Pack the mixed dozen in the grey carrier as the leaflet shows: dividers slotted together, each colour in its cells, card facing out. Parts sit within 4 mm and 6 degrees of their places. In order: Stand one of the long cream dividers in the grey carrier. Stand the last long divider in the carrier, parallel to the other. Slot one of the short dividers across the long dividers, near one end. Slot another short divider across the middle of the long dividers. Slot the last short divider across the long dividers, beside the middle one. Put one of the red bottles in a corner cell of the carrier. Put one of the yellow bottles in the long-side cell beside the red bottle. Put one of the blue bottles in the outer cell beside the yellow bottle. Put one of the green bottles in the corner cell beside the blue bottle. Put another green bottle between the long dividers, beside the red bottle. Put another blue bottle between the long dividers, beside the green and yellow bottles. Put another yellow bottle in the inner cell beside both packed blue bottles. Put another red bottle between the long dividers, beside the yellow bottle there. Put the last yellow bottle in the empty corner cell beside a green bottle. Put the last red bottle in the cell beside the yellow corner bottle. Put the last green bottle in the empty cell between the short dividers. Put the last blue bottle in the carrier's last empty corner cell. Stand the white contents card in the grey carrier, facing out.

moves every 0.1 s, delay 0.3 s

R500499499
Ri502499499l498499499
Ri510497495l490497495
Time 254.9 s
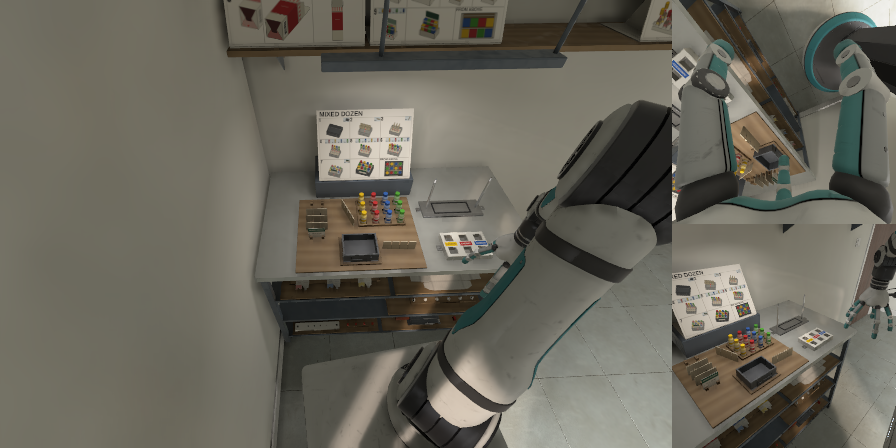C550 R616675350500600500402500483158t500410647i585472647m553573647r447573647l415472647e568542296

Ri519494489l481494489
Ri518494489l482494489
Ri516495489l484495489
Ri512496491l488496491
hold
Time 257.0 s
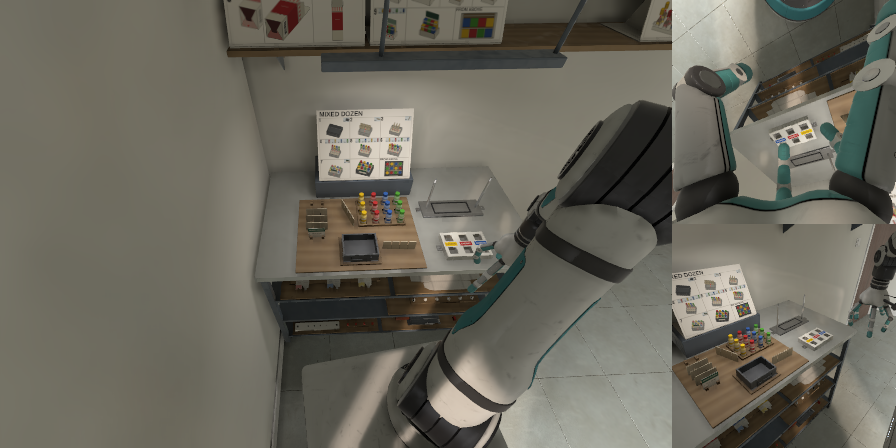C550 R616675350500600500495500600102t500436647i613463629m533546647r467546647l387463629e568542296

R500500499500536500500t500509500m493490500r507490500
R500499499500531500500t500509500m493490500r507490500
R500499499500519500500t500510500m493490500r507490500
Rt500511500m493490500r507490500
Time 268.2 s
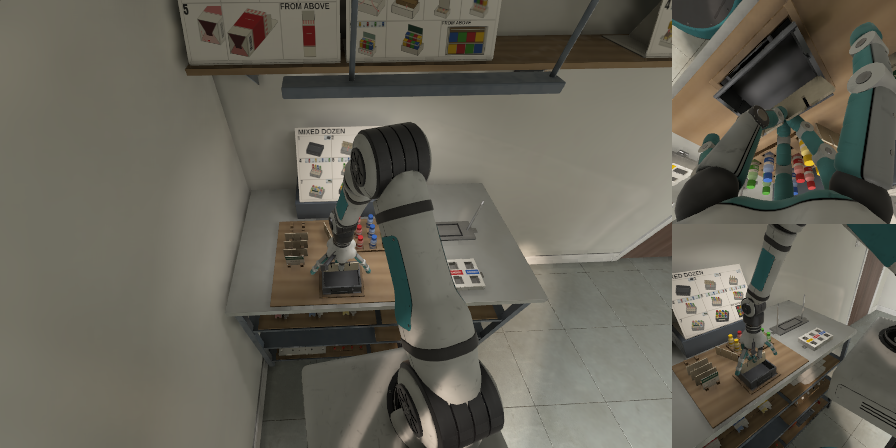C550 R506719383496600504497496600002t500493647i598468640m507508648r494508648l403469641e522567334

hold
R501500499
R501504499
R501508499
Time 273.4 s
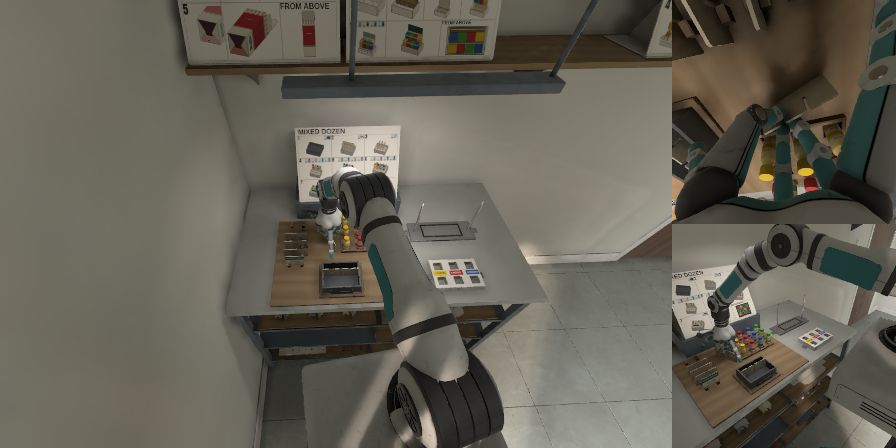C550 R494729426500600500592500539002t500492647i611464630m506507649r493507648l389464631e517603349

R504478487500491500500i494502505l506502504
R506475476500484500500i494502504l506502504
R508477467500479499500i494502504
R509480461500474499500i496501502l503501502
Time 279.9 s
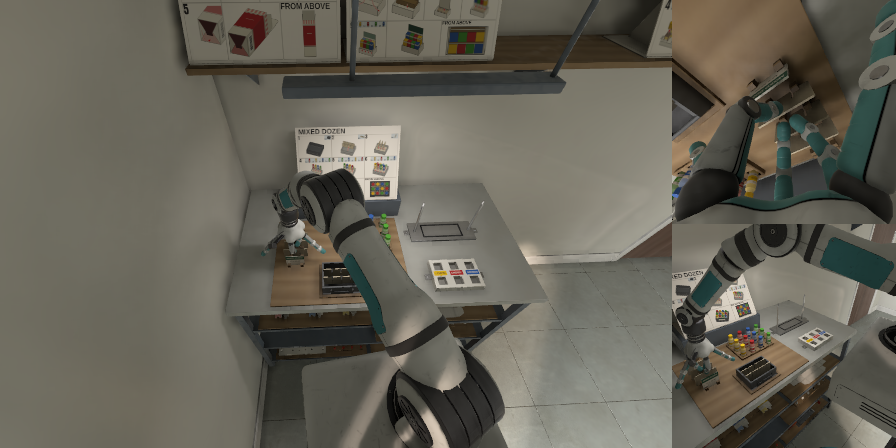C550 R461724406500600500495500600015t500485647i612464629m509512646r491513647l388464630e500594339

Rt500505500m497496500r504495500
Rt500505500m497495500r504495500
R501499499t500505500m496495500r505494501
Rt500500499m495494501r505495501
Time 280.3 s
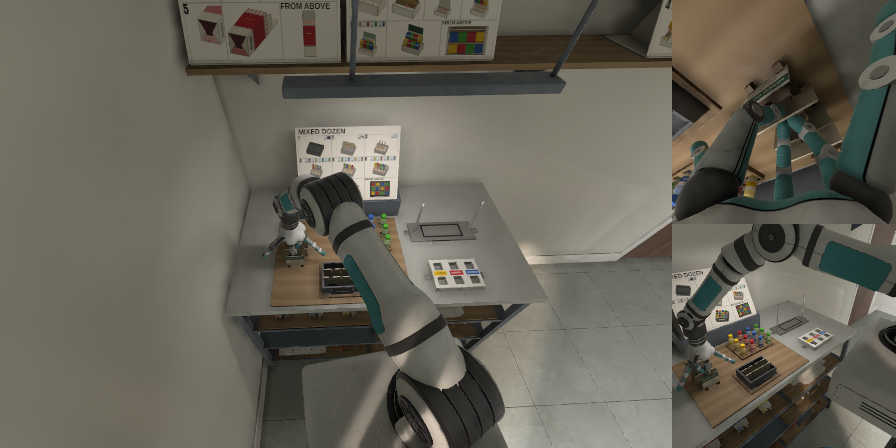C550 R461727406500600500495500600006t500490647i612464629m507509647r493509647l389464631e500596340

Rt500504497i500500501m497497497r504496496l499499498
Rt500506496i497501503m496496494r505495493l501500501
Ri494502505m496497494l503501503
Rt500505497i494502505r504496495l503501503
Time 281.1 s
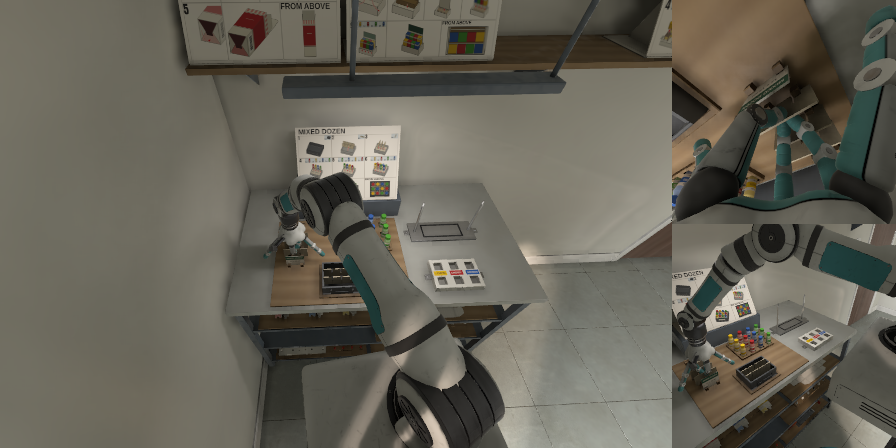C550 R461727406500600500495500600002t500493646i606466635m507508647r494508648l394465635e500597340

Ri496501503l502501502
Ri497501502l505502503
R501495499i499500501l505501503
R501487499l500500499
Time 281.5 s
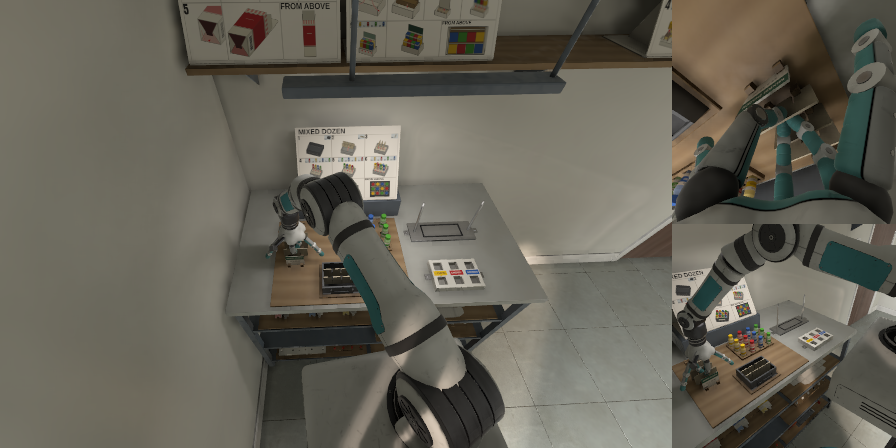C550 R461727406500600500495500600003t500493646i600468639m507508647r494508648l396466636e500596340

R503476498500499500500
R505465497500498500500i502499498
R511464495500492500500
R520472490500484500500
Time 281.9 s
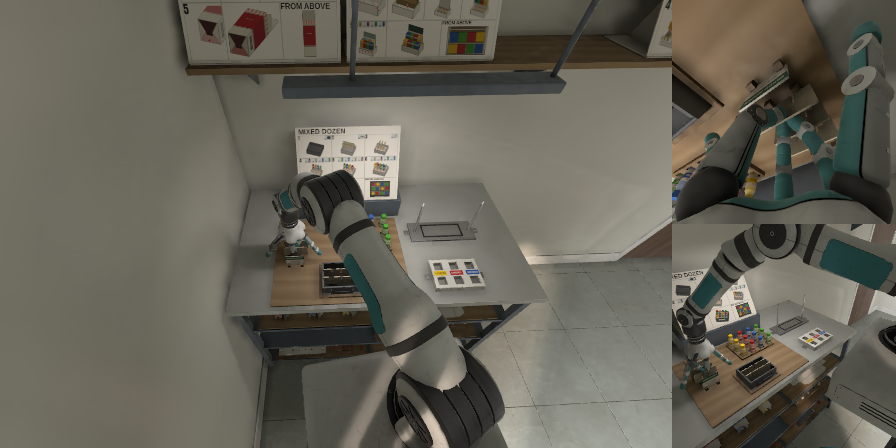C550 R461722405500600500494500600003t500493646i600468640m507508647r494508648l402468641e501592338

R528481486500478500500i499501501
R533485484500473500500i497501502
R535488482500471500500
R536491481499470500500
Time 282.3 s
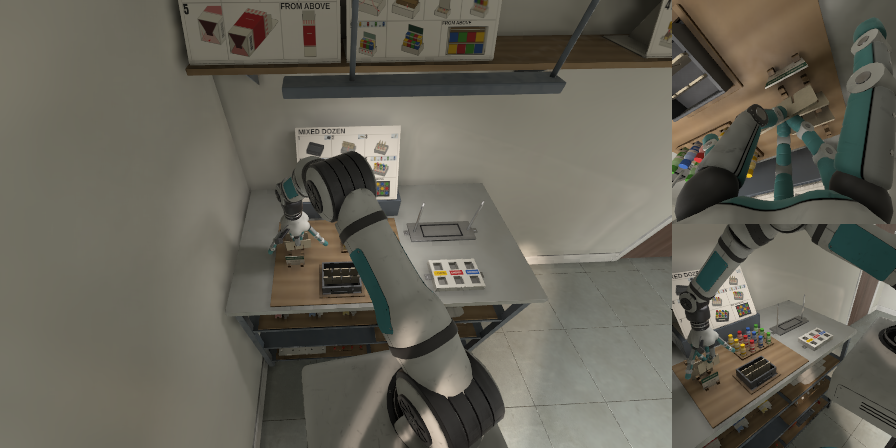C550 R469710402500600500473500596003t500493646i601467639m507508647r494508648l401468640e506579335

R536494482499470499500
R536496482500470499500
R536497482500470500500
R537498482500470500500
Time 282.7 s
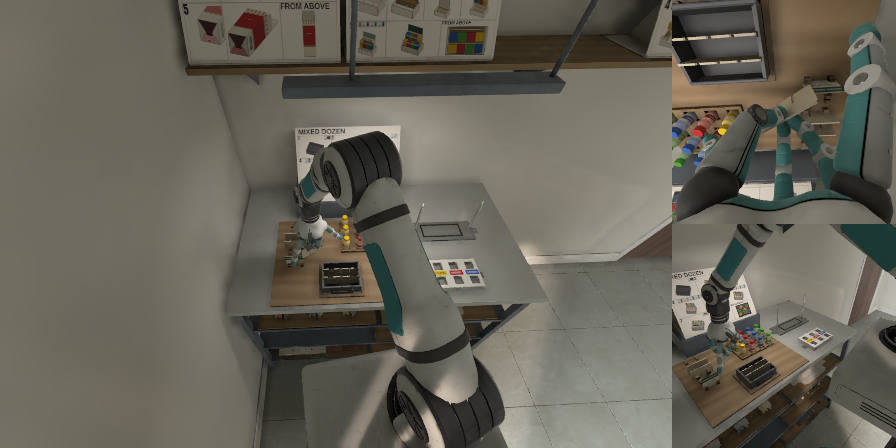C550 R484706394500600500433500574003t500493646i598468641m507508647r494508648l401468640e513568331

R537500482500470499500
R536502482500470499500
R534504482500472500500
R531507484500475500500
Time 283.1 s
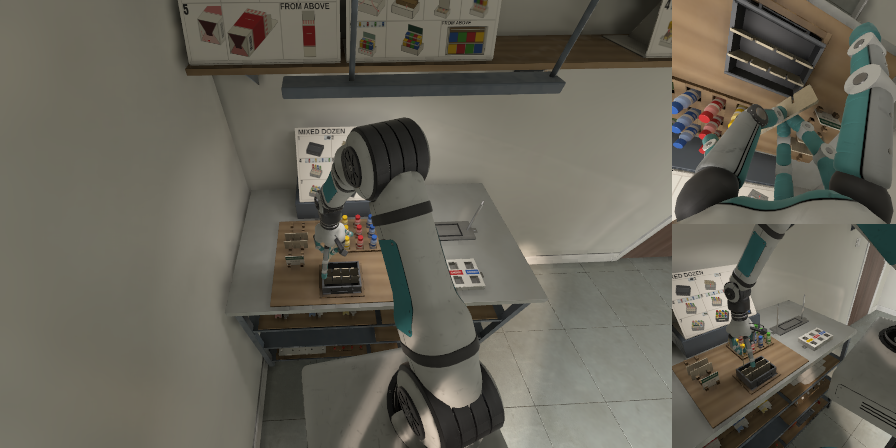C550 R500706387500600500407500536003t500493646i598468641m507508647r494508648l401468640e521561328

R524510488500480499500
R514513493500488499500
R506511496
R502505498500499500500
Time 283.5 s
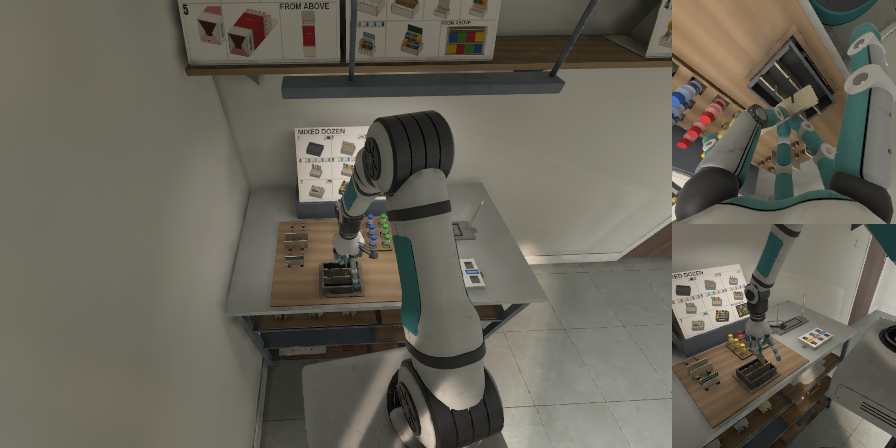C550 R513709381500600500400500499003t500493646i598468641m507508647r494508648l401468640e526560328

hold
hold
hold
R501501500500500499500
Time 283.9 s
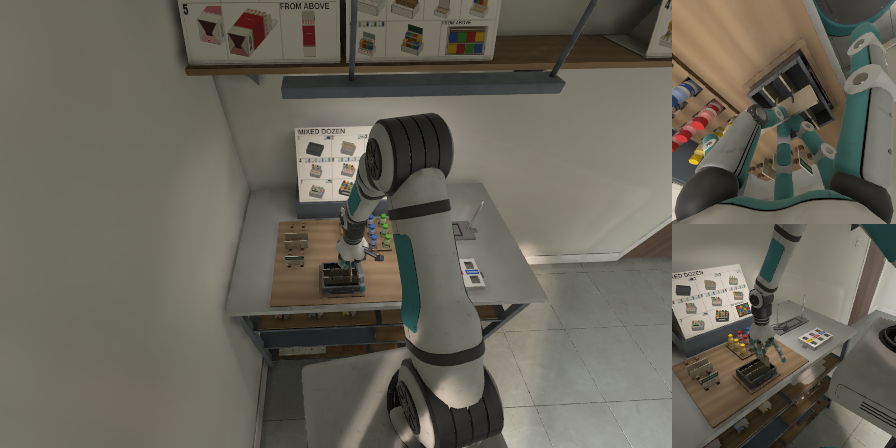C550 R514712380500600500400500495003t500493646i598468641m507508647r494508648l401468640e527561330

R501504500499499499500
R501506499
R501507499500500500500
R501509499
R501511499
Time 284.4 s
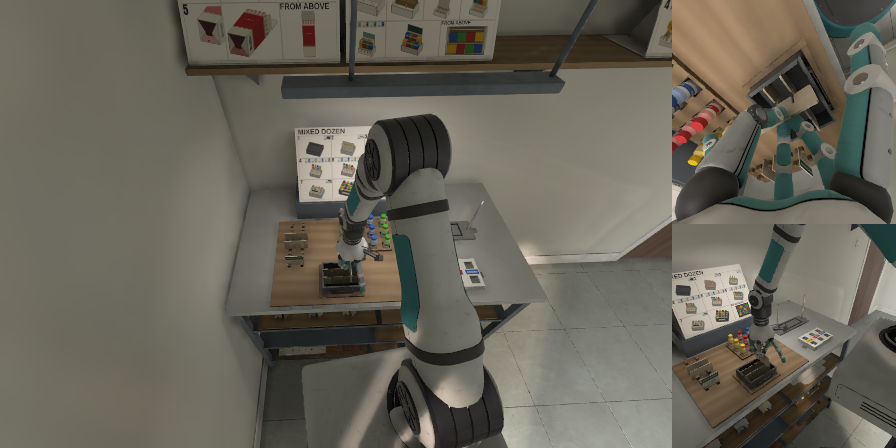C550 R514713380501600499400501494003t500493646i598468641m507508647r494508648l401468640e526563331

R501511499
R502510499
R502509499
R501507499
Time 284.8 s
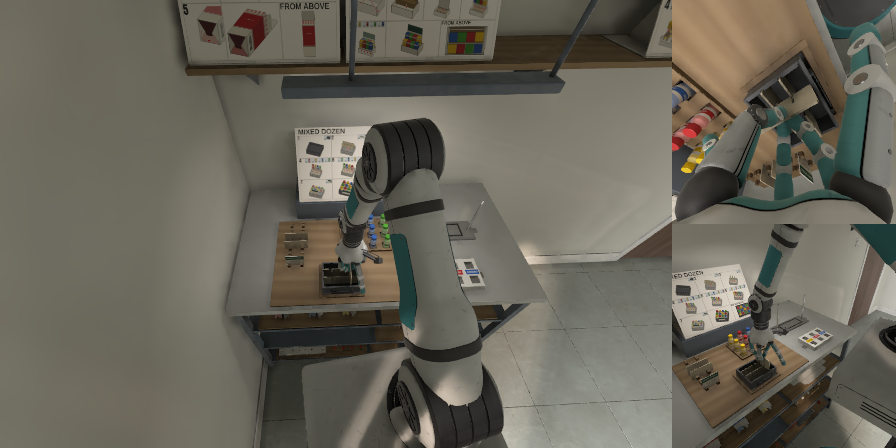C550 R514718380501600499400501494003t500493646i598468641m507508647r494508648l401468640e525566334

R501503499
R501500499
hold
hold
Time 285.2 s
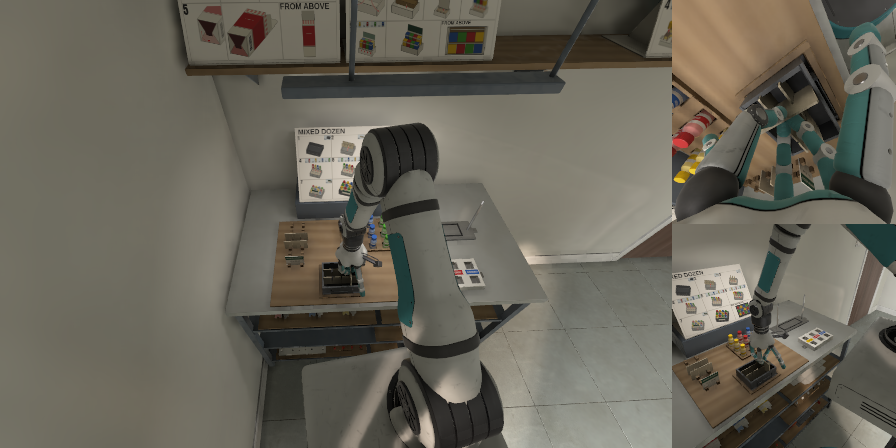C550 R514722380501600499400501494003t500493646i598468641m507508647r494508648l401468640e525568335

R501504499
R501508499m497496498r503497498l496499497
R501507499t500501499m499499499r501499499l499499499
R501504500t500499500m501500500r500501500l499500500
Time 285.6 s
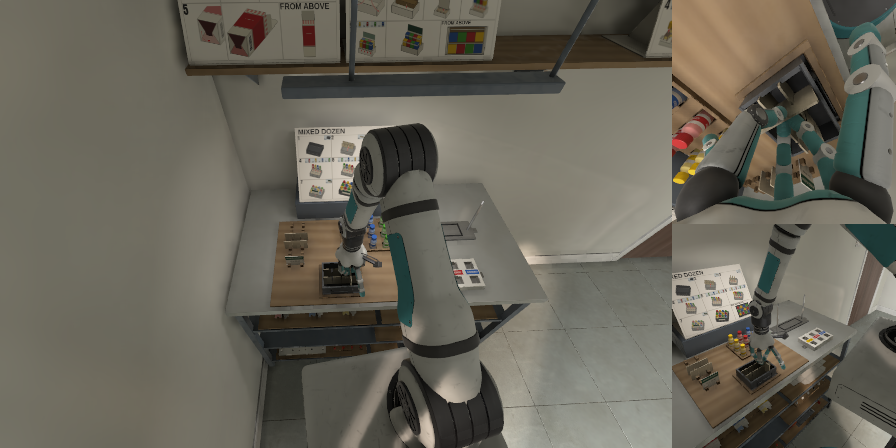C550 R514723380501600500400501494003t500493646i598468641m507508647r494508648l401468640e525569336

Rm501501500
Rt500499500r500501500l499500499
Rt500499500m501501500r499501500
R501499499t500497500m503503500r498503500l501500501
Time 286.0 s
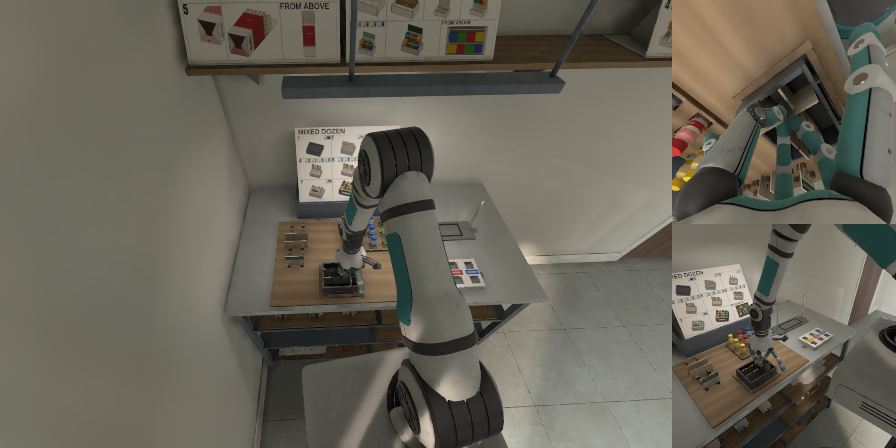C550 R514725380501600499400501494004t500491647i598468641m507509647r493509648l401468641e524571337

R501491499t500495500i505498497m504505500r497504499l497499498
R499482500500502500500t500499500i508498495m503503500r499501499l493497495
R492478505500507500500t500497500i508498494m503504500r499502499l492497494
R485479510500513500500t500497500i505498495m501501500l492497493
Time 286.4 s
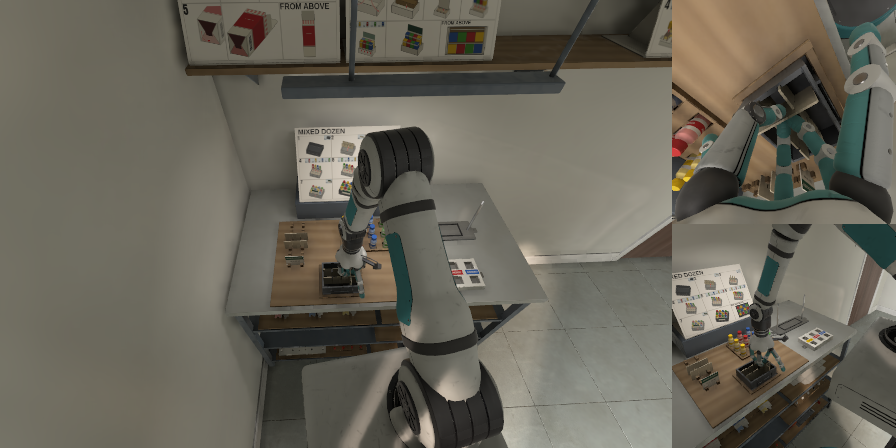C550 R514724379501600499400501494009t500488647i599468640m508511647r492511648l401468640e525569336

R475484517500522500500i506498494m499500500l494498495
R467491523500529500500i508497493m499499500
R464495525501531500500
R463496525501532501500l496499496
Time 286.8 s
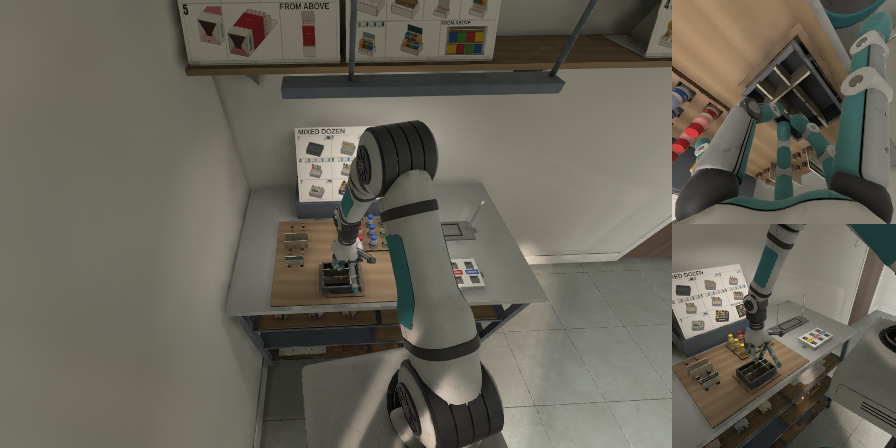C550 R507715384501600499401501515015t500485647i605466636m510513647r491512647l393465635e522566333

R463497524501532501500
R464499524500532501500l497499497
R464501525500532501500l497499498
R464503525501532501500
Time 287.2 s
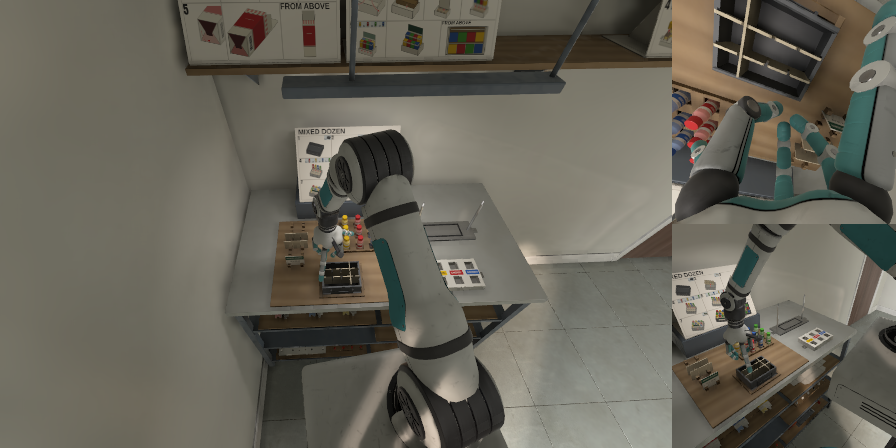C550 R490714396501600500420501560015t500484647i612463630m509512647r491512647l390464632e514573335

R464504524501531501500l498499498
R465505524501531501500
R467508522501529500500
R472511519500525500500
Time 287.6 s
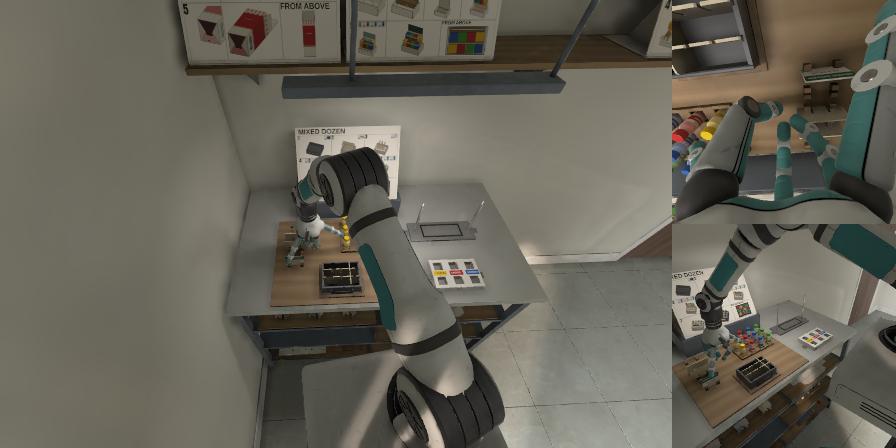C550 R474716407501600499457501590015t500484647i613463629m509512647r491513647l388464630e507584339

R482514512501516501500
R492515506501508501500
R499509501
hold
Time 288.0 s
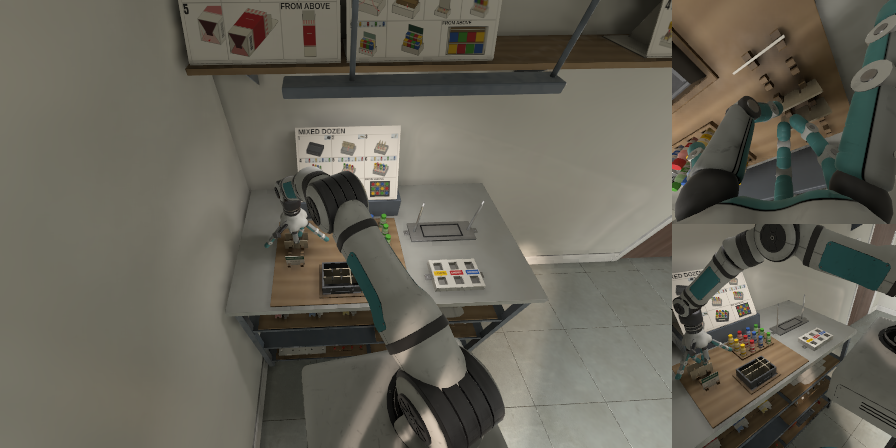C550 R462721415501600499492501600015t500484647i613463629m509512647r491513647l387463629e502599341

hold
R501504499
R500509499t500502500m499498500r501498500
R500509499t500505500m497496500r503496500
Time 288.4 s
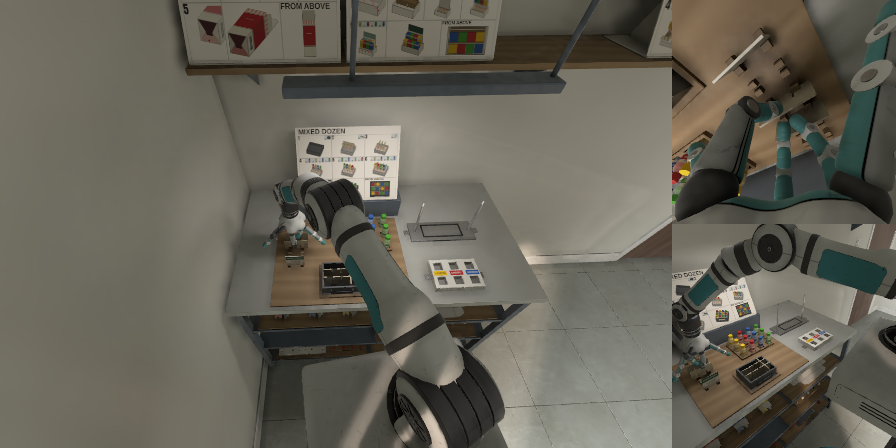C550 R461723416500600500495500600015t500484647i613463629m509512647r491513647l387463629e501602342

R501505499t500505500m497496500r503496500
Rt500505500m496495500r504495500
Rt500505500m496495500r504495500
Rt500505500m495494502r505494502
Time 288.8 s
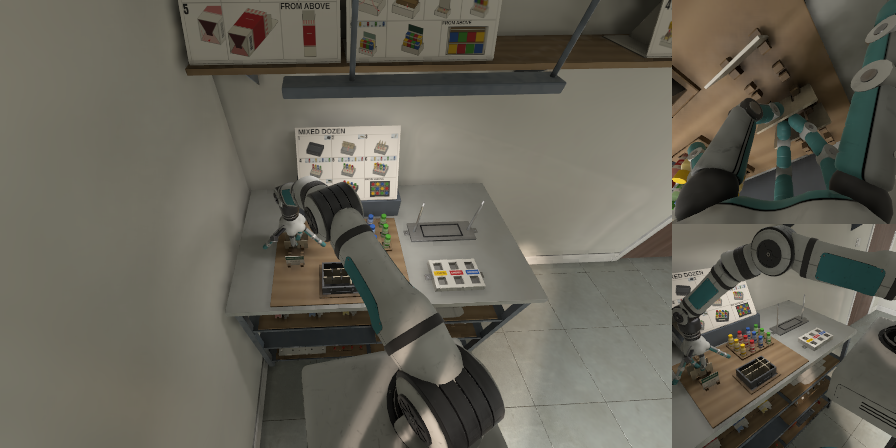C550 R461727415500600500495500600008t500488647i613463629m507510647r493510647l387463629e501605342

Rt500502499
Rt500504496i498501502m495495494r505495494l502501502
Rt500504496i495502504l505502504
Ri494502505l506502505
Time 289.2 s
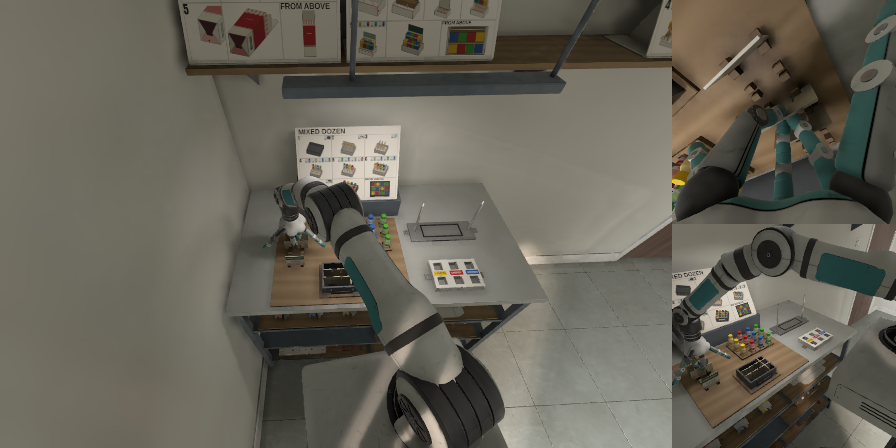C550 R461727416500600500495500600003t500491648i613463629m507508652r493508652l387463629e501605343

Rt500504498i494502505l506502505
R501494499i494502505m496496496r504496496l506502505
R501487499i494502505l506502505
R502477498
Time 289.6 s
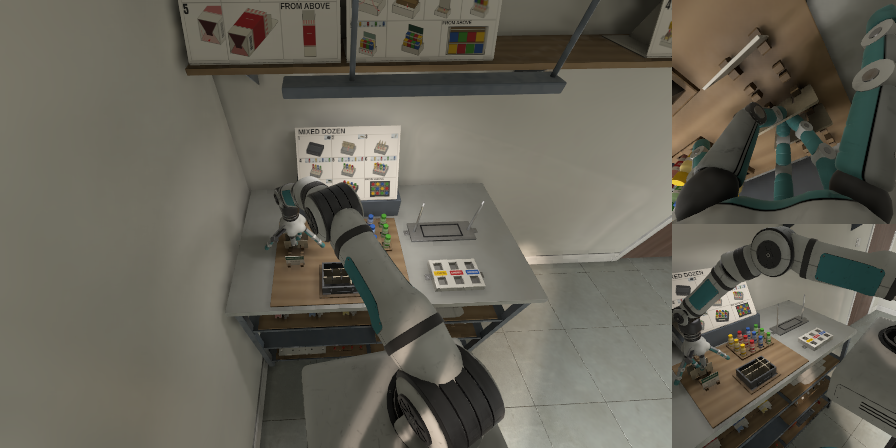C550 R461727416500600500495500600002t500492646i607465634m506507648r494507648l393465634e501605342

R504466497500498501500i498501501
R510465493500492501500l500500499
R518474486500484500500l499500499
R524483480500477499500i497501501l501500500
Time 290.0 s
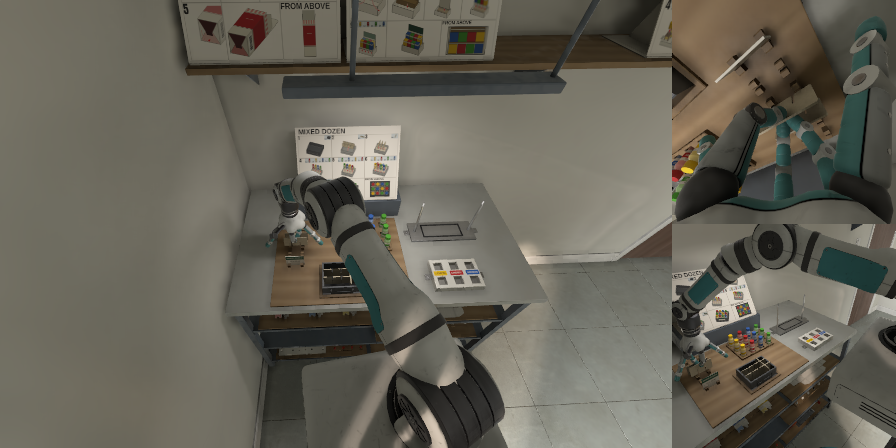C550 R461718415500600500493500600002t500492646i601467639m506508647r494508647l399467639e502597341

R528487477500473499500i497501502l504501502
R530489476500471500500
R531491475500470500500
R532493475499470500500
